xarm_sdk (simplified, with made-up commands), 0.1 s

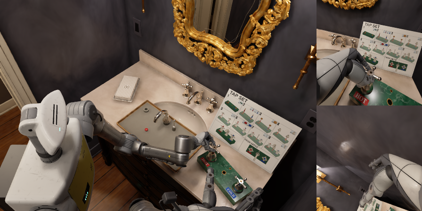R 583 -146 688, 50 85 -13, 86 -51 -3, 104, tips 9 -10 133, 25 112 135, 7 113 135, -11 113 131. L 681 303 150, 66 -16 -73, -24 -97 0, 7, tips 16 -35 134, 16 -67 135, 7 -48 68, -11 -47 60. Base. Camera 402 -435 1288, -1 67 -74, 100 0 -1
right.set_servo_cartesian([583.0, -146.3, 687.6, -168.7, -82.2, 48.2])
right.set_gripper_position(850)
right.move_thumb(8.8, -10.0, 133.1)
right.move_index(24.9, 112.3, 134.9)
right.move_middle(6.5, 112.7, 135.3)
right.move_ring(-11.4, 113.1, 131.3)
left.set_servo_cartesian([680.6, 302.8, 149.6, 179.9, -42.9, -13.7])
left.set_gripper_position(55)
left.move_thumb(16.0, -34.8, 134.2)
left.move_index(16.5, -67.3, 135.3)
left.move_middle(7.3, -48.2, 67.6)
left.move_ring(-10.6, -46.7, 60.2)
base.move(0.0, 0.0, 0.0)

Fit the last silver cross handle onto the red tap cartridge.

right.set_servo_cartesian([582.8, -146.1, 687.8, -169.3, -82.2, 48.8])
left.set_servo_cartesian([679.9, 302.2, 144.6, 179.9, -42.9, -13.7])
left.set_gripper_position(0)
left.move_thumb(14.9, -52.8, 128.2)
left.move_index(19.9, -48.9, 129.2)
left.move_middle(7.3, -48.2, 68.0)
left.move_ring(-10.6, -46.8, 60.2)
